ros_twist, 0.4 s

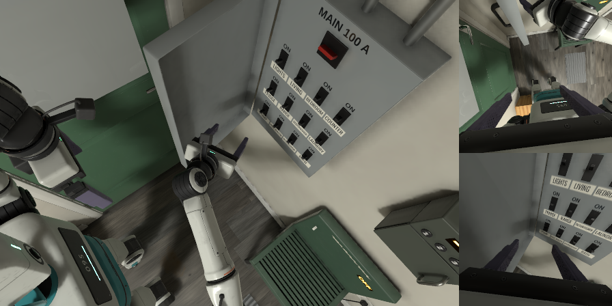R 640 71 1219, 75 37 -55, 44 -90 1, 88. L 285 107 1388, 0 0 -100, 0 -100 0, 128. Camera 396 -178 1906, 28 27 -92, 79 -61 6

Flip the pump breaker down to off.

right_twist: {linear: {x: 0.206, y: 0.034, z: -0.058}, angular: {x: 0.15, y: -0.32, z: -0.10}}
right_gripper: {position: 0.032}
left_twist: {linear: {x: 0.000, y: 0.000, z: 0.000}, angular: {x: 0.00, y: 0.00, z: 0.00}}
left_gripper: {position: 0.128}
